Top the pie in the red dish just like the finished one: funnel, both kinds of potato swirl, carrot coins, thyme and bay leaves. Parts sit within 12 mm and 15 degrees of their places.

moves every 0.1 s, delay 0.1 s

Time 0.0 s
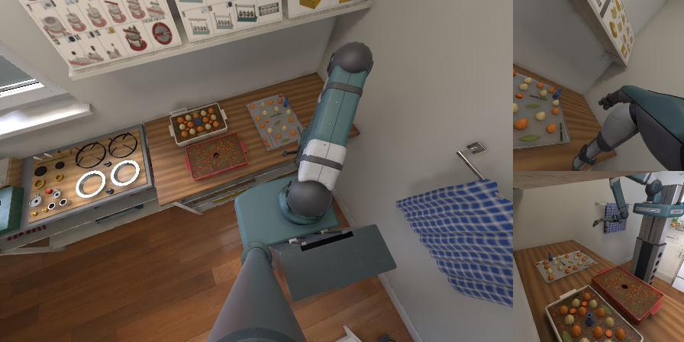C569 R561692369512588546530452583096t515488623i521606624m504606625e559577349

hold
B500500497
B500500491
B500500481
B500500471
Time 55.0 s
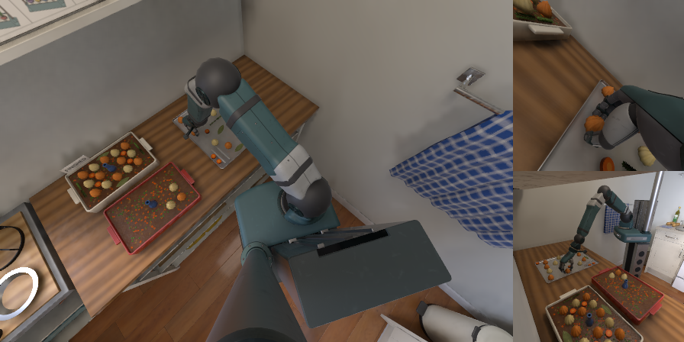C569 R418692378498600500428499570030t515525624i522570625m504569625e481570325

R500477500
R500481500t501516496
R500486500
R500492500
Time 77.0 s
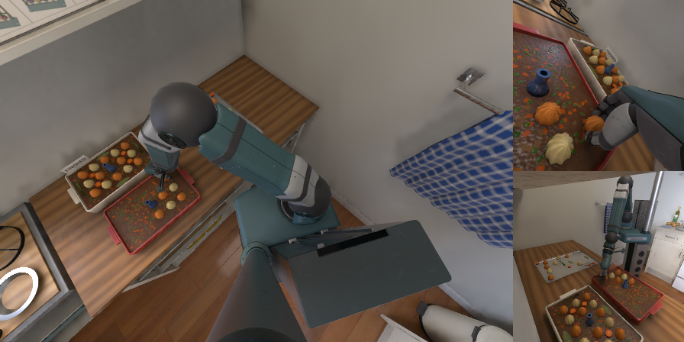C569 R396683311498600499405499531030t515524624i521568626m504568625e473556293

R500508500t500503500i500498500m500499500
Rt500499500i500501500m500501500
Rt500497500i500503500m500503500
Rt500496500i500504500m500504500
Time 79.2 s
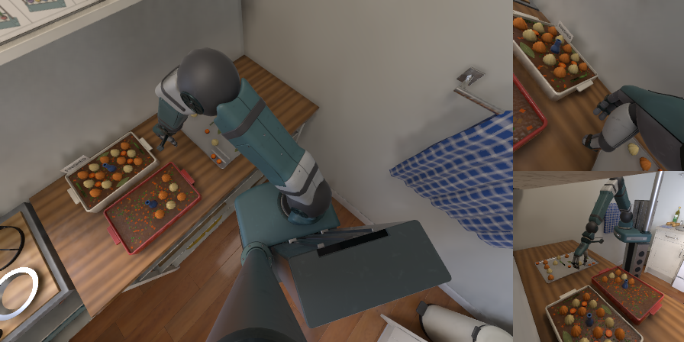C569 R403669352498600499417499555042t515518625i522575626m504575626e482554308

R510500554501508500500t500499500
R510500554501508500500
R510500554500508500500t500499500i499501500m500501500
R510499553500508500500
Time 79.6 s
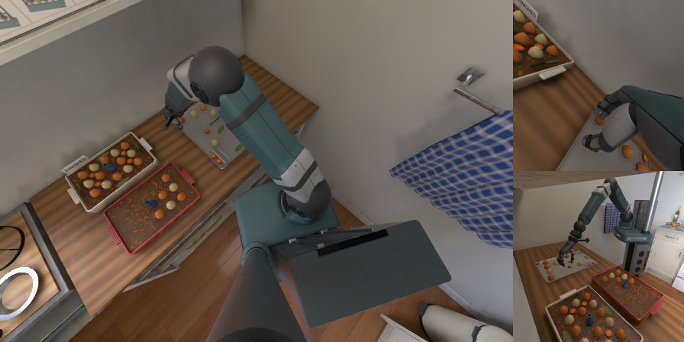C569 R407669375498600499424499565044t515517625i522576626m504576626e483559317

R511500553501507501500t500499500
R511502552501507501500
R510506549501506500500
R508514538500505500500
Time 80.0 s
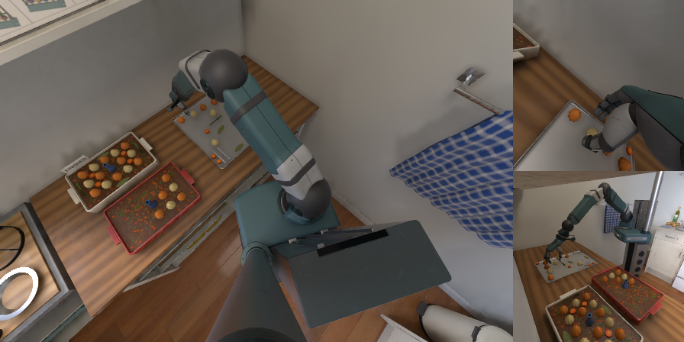C569 R410670397498600499432499574045t515517625i521577626m504577626e484567327

R505521525
R503521512501501501500
R502517504
R501509501
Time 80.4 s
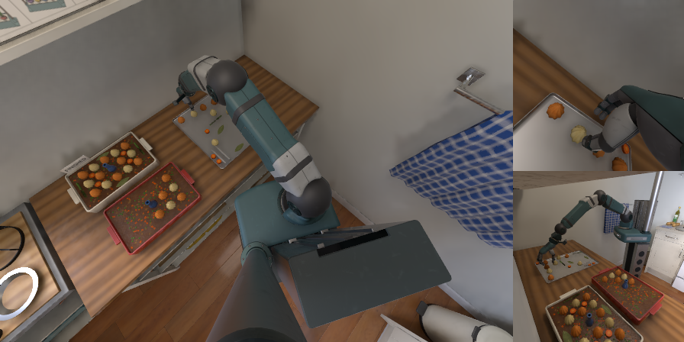C569 R412677409498600499436499577045t515517625i521577626m504577626e484577333

R501503500500500500500
hold
hold
hold
R500507500
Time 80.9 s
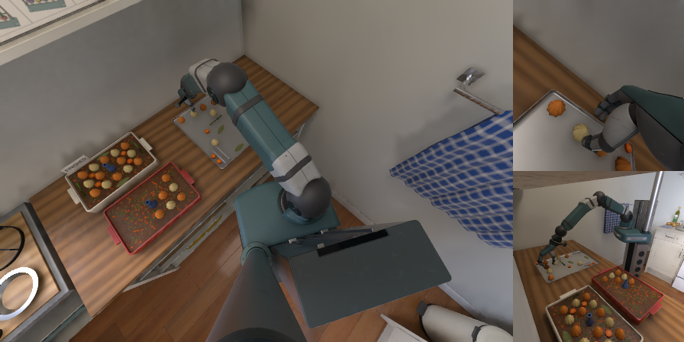C569 R413680409498600500436499577045t515517625i521577626m504577626e483579334

R499515500
R499521500
R500523500
R500519500
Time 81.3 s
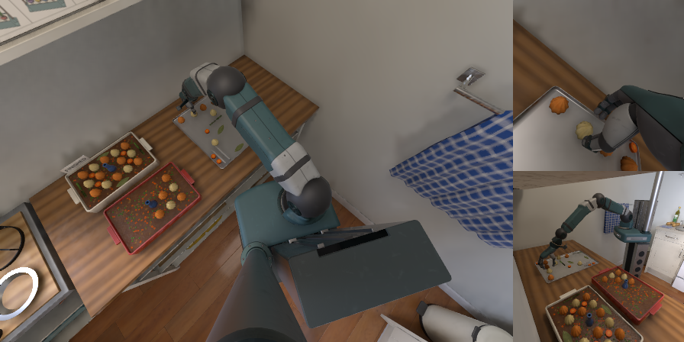C569 R412685409498600500436499577045t515517625i521577626m504577626e482582335

R500515500t500506500i500494500m500494500
R500511500
R500509500t500506500i500493500m500494500
Rt500505500i500493500m500494500
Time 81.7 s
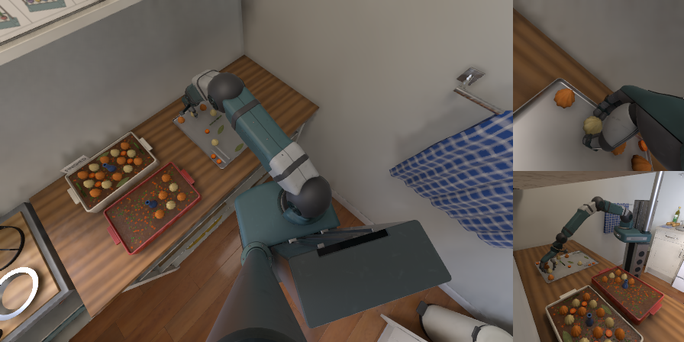C569 R412692409498600500436499577037t515520625i521573626m504573626e481587336

R500502500t500505500i500493500m500494500
Rt500500499i500498499m500496499
Rt501507498i500495498
Rt501514497i500492498m500497498
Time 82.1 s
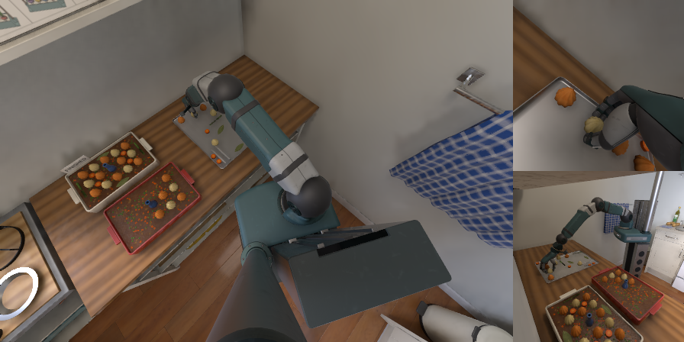C569 R412693409498600500436499577031t515522625i521568626m504568626e481588336

R501500500t502519496i500490497m500496498
R500494500m500495498
R500486500i499489497m500494498
R500479500
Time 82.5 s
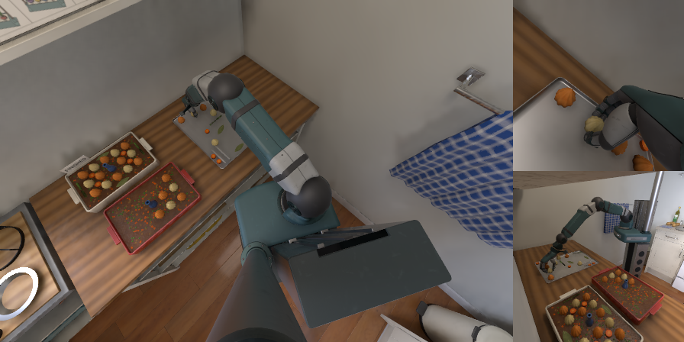C569 R412692409498600500436499577029t515524624i521567625m504568625e481587336

R500477500
R500481500
R500485500
R500492500
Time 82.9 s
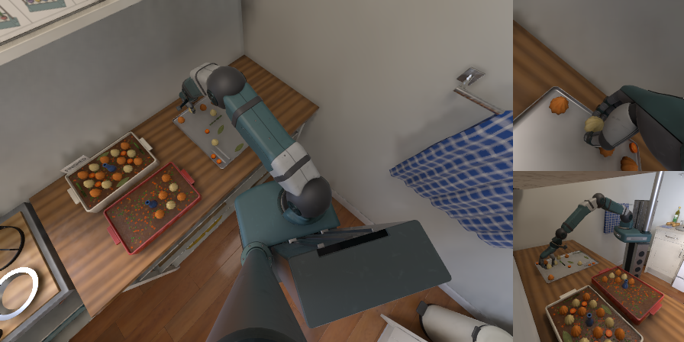C569 R412683409498600500436499577029t515524624i521567625m504568625e483581335

hold
hold
hold
hold
R500489500
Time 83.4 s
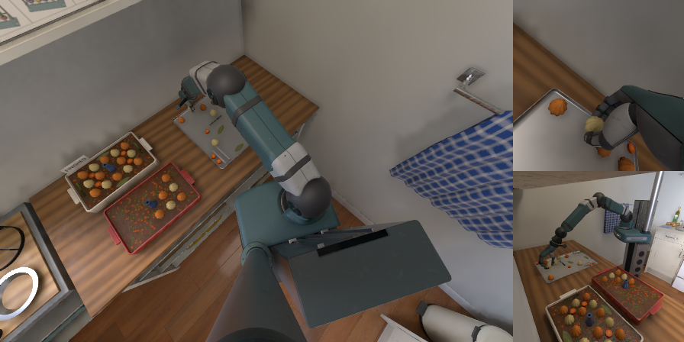C569 R412682409498600500436499577029t515524624i521567625m504568625e483580334

R500478497
R498471485500498500500
R495471471500496500500
R493481459500495500500
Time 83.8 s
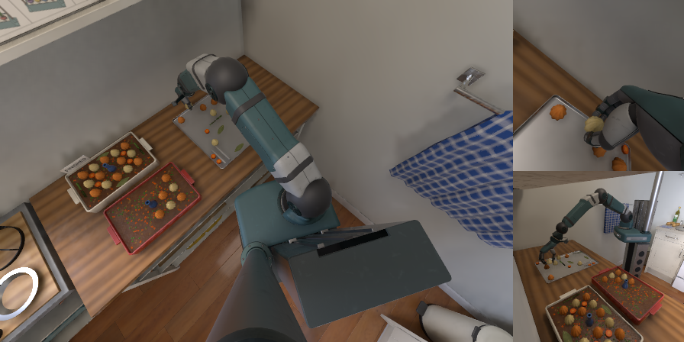C569 R412673405497600500435498576029t515524624i521567625m504568625e484574332

R492492451500494500500
R490498447499492499500
R490500446499492499500
R490500446499492500500
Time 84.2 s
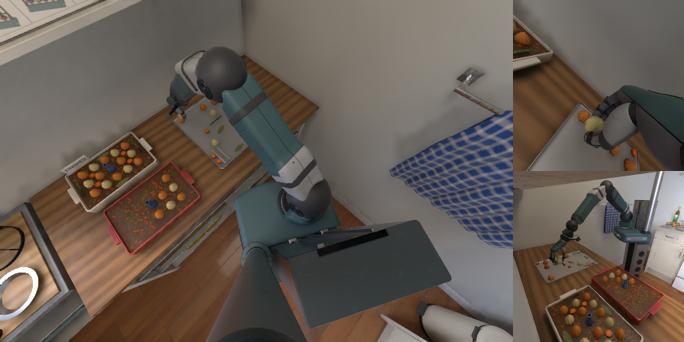C569 R408669384498600500427498569029t515524624i521567625m504568625e484563322

R491500446500492500500
R490500446500492500500
R490500445499491500500
R490500446499491500500t500517496
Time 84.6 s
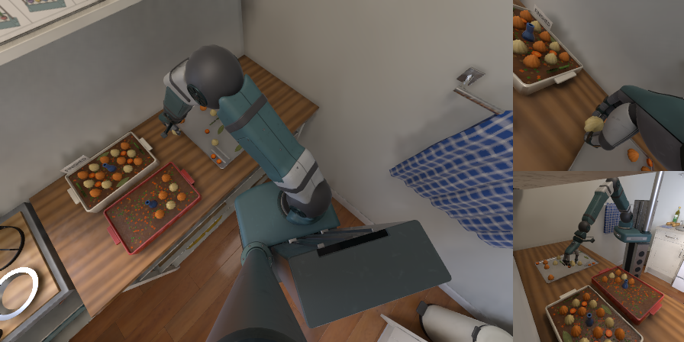C569 R405669361497600500420498559029t515524624i521567625m504568625e483556313

R490500446499491500500
R490500446499490500500
R490500445500490500500
R490500445499490500500
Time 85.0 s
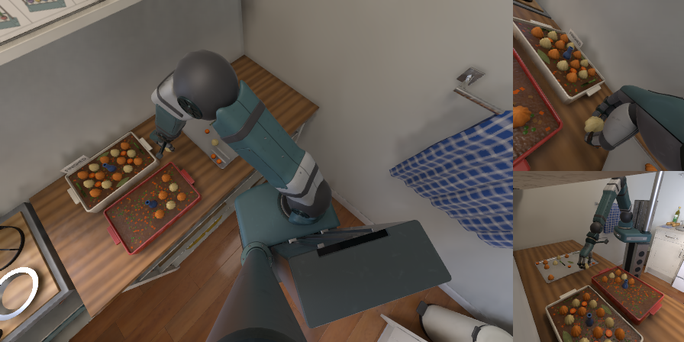C569 R401669339498600500412498547028t514524624i521566625m504568625e481552303

R491500445499490500500
R490499445500489500500
R490499445500489500500
R490500445499490500500
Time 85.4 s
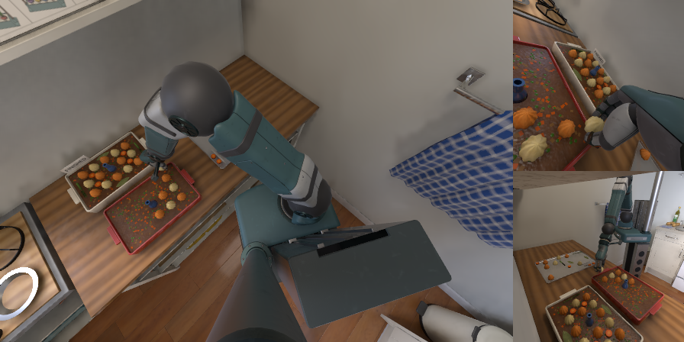C569 R397669316498600499406498533028t514524624i521566625m504568625e480549294

R491500444499490500500
R491500445500489500500
R490500445500489500500t503517496
R490500444499489500500
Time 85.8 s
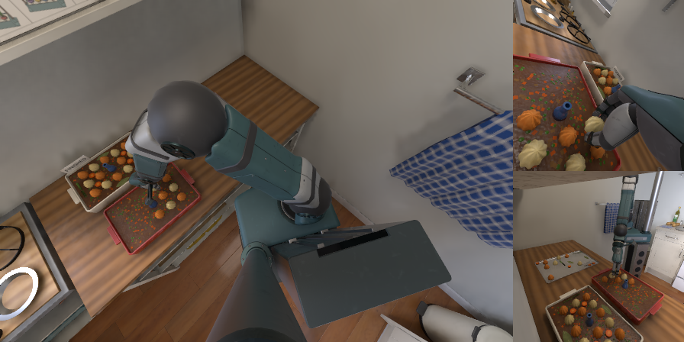C569 R393669293498600499402498518028t514524624i521566625m504568625e478548285

R491500444499490500500
R492503446499490500500
R492509449500490500500
R493519461500492500500
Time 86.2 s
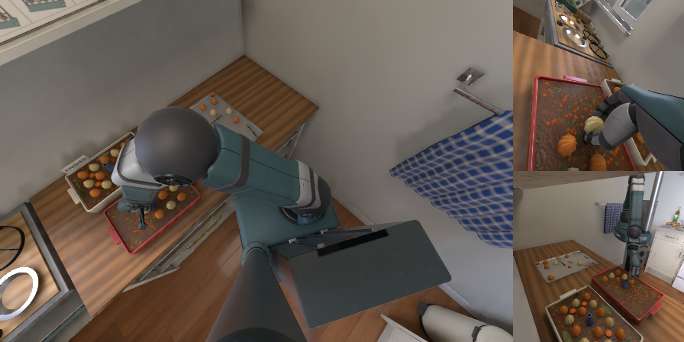C569 R390670271499600498400499503029t515524624i521566625m504568625e476550276

R496527475
R499527487499498501500
R500523494
R501517498500500500500
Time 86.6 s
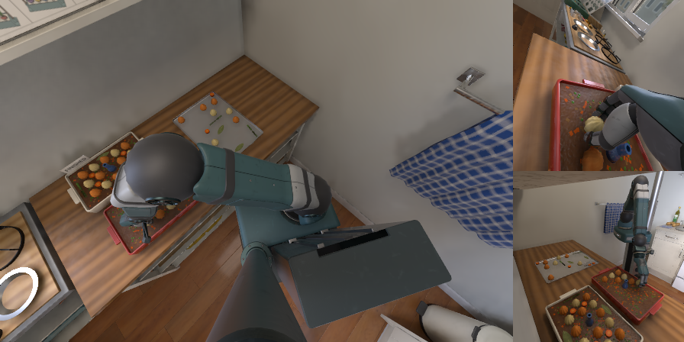C569 R388681262498600498400498496029t515524624i521566625m504568625e470557271

R500512500t501513497i500492498m501496499
R500507500t500504499i500497499m500499499
Rt500499500i500501500m500501500
Rt500497500i500503500m500503500
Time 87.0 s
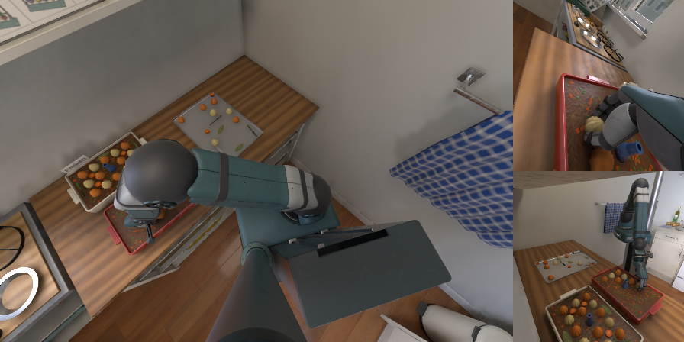C569 R388686261499600498400499496030t515523624i521567625m504568625e467560270

Rt500496500i500505500m500505500
hold
Rt500499500i500504500m500503500
hold
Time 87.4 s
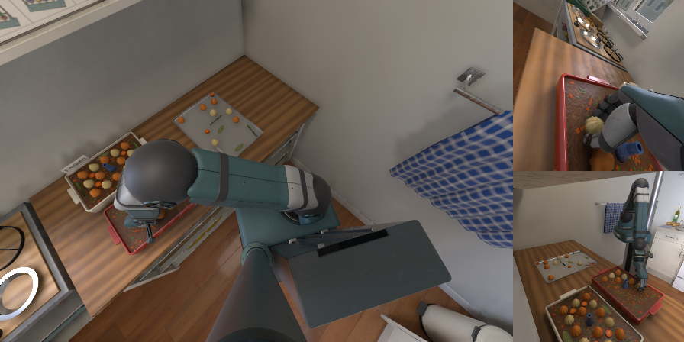C569 R388685261499600498400499496039t514519624i521572625m504573625e467560270

Rt501501500
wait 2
R501489500
R501477502
R504467509500502500500
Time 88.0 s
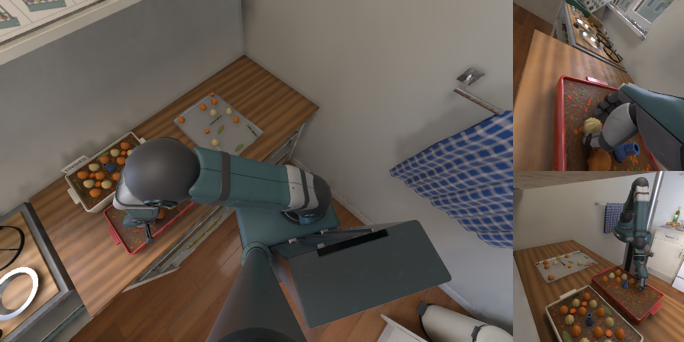C569 R388682261499600498400498496039t515520624i521574625m504574625e468559270

R509463518500504500500
R515472531500506500500
R521486541500508500500t500499500i500501500m500501500
R523495548500510499500
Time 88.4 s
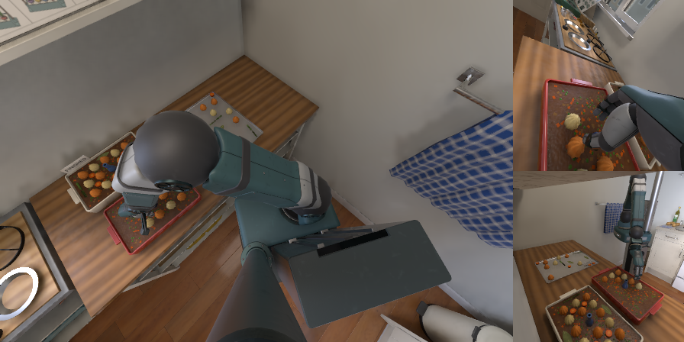C569 R393670271498600498400498503039t515520624i521574625m504574625e476549274

R523499549500510499500
R523500550500510500500
R523500550501511500500
R524500550500511500500
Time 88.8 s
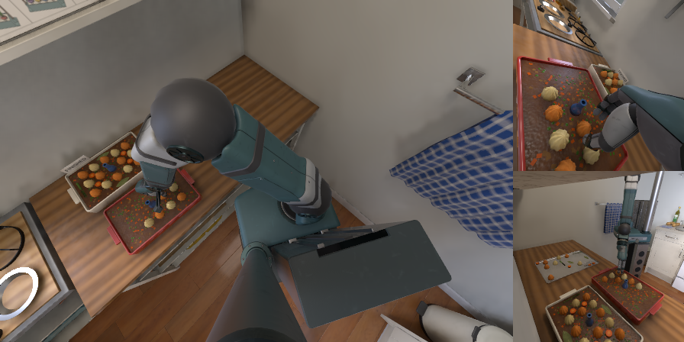C569 R403669291498600498402498519041t515519624i521575625m504575625e482545282

R524500550500511499500t500499500
R524501551500511499500
R524500551501512500500
R525500551501512500500
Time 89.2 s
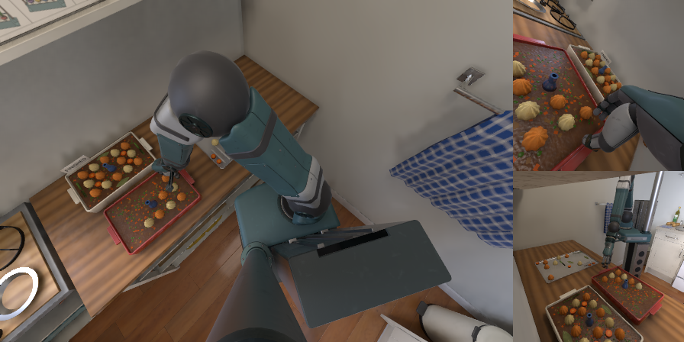C569 R413669312498600498406499535041t515518624i521575625m504575625e486543290

R524500551500512500500i500501500m500501500
R524500551500512499500
R524500551500512499500t500499500i500501500m500501500
R525500551501512500500
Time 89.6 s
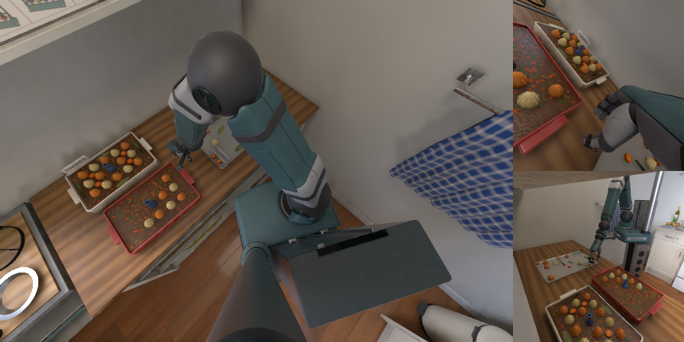C569 R422669333498600498414499551042t515518624i521575625m504576625e491542298

R525501551501512500500i500501500m500501500
R525500551501511500500
R525500551501511500500
R526500550500511500500
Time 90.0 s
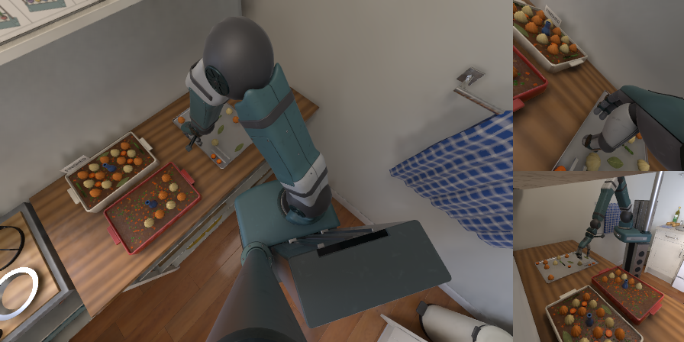C569 R432669353497600499424498565044t515518624i521576625m504576625e495543306

R525500550500511500500t500499500
R525500550500511500500
R526500550500510500500i500501500m500501500
R526500550501510500500
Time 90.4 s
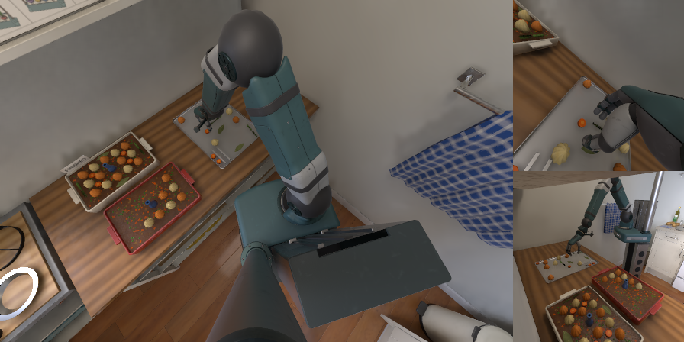C569 R442669374497600499436499577044t515517624i521576625m504577625e498546315

R526500550501509500500t500499500
R525500550500509500500
R525500549500509500500
R525502547501508500500
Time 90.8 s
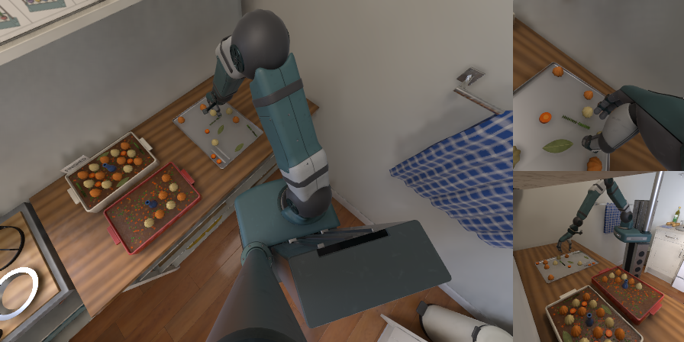C569 R452669395498600500448499585046t515516624i521577625m504577625e502550323

R524506545501507500500
R518514535500506500500
R513520523500504500500
R507521511
